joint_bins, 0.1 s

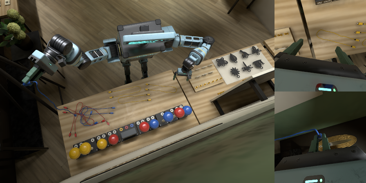R joints 160 41 -51 51 16 -81 -73, 490 -613 1627, 72 -70 -2, -3 -7 100, 13. L joints 125 75 -86 136 93 -89 44, 385 300 1003, 19 -6 -98, -29 -96 0, 110. Torso joints 410. Base. Camera 835 -269 2208, -33 13 -94, 24 97 5

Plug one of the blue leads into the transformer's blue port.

128 128 128 128 128 128 128 0 128 128 128 128 128 128 128 255 128 128 128 128
